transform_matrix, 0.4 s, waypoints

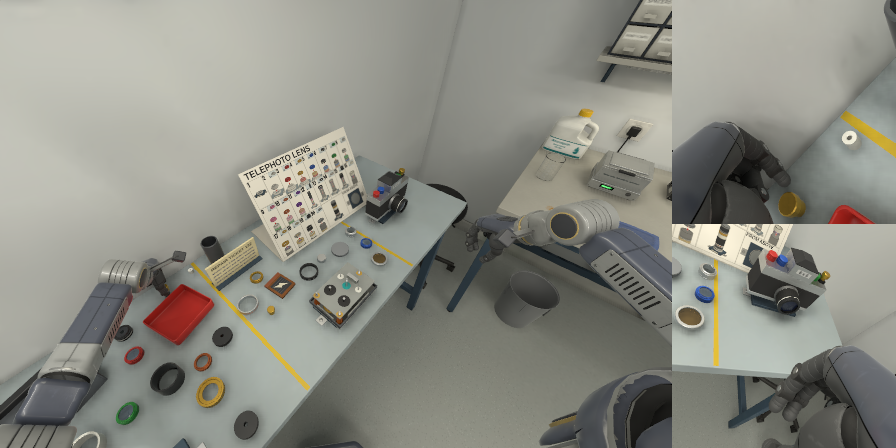R 481 -400 191, 1 0 -100, 99 17 1, 21, tips 14 29 124, 23 64 125, 7 65 125, -10 40 66, -21 39 60. L 589 433 26, 2 2 -100, -88 -48 -3, 23, tips 15 -19 124, 15 -71 126, 6 -43 74, -10 -40 66, -21 -39 60. Base. Camera 108 -15 701, 70 -8 -71, -11 -99 0
right matrix: -0.167 0.986 0.007 0.481 0.986 0.167 0.005 -0.400 0.004 0.007 -1.000 0.191; gripper: 0.021; thumb: 0.014 0.029 0.124; index: 0.023 0.064 0.125; middle: 0.007 0.065 0.125; ring: -0.010 0.040 0.066; little: -0.021 0.039 0.060
left matrix: 0.479 -0.878 0.025 0.589 -0.878 -0.478 0.018 0.433 -0.004 -0.030 -1.000 0.026; gripper: 0.023; thumb: 0.015 -0.019 0.124; index: 0.015 -0.071 0.126; middle: 0.006 -0.043 0.074; ring: -0.010 -0.040 0.066; little: -0.021 -0.039 0.060
base: 0.000 0.000 0.000

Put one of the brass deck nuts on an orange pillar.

right matrix: -0.167 0.986 0.004 0.483 0.986 0.167 0.003 -0.399 0.002 0.004 -1.000 0.191; thumb: 0.015 0.029 0.124; index: 0.023 0.065 0.126; ring: -0.010 0.040 0.065; little: -0.021 0.040 0.059
left matrix: 0.493 -0.870 -0.004 0.591 -0.870 -0.493 0.000 0.442 -0.002 0.003 -1.000 0.023; gripper: 0.018; thumb: 0.015 -0.024 0.124; index: 0.015 -0.068 0.126; little: -0.022 -0.039 0.059
base: 0.000 0.000 0.001
